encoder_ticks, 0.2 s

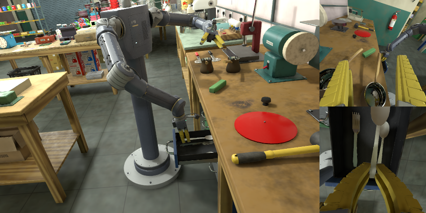R joints 68 40 -117 91 74 -50 -132, 538 -262 103, 13 9 -99, 55 -84 0, 11. L joints 36 75 -48 127 -68 26 -34, 501 232 531, 44 -85 -30, -79 -52 32, 110. Camera 1074 -1153 885, -54 70 -46, 82 56 -12
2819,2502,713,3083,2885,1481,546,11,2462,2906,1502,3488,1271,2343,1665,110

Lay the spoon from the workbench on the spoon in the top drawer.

2786,2494,715,3019,2880,1535,483,4,2463,2906,1502,3488,1270,2343,1666,110
